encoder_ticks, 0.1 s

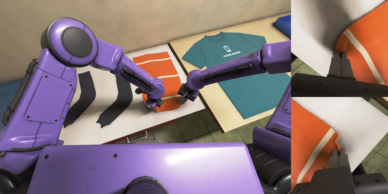R joints 122 33 21 117 -67 -42 105, 406 -235 810, -4 0 -100, -56 -83 2, 5. L joints 115 -13 41 99 -47 -42 -30, 365 -49 809, -4 -1 -100, 83 -55 -3, 4. Torso joints 766. Base. Camera 112 -1 1461, 44 -1 -90, -2 -100 0
3433,2423,2286,3374,1280,1566,3238,5,3354,1897,2514,3172,1519,1568,1709,4,766,0,0,2048

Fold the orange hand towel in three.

3475,2451,2239,3468,1257,1552,3273,4,3368,1882,2547,3234,1532,1591,1745,0,766,0,0,2048
